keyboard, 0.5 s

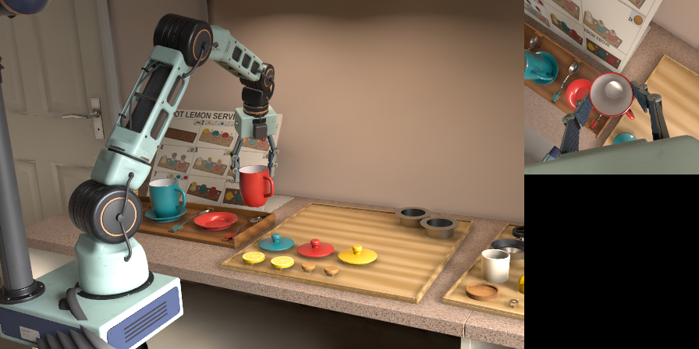R -50 464 1712, -9 95 29, 95 0 30, 82. Base. Camera 1411, -2 27 96, 100 6 0

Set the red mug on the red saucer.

> a74 r1 s15 q14 x6
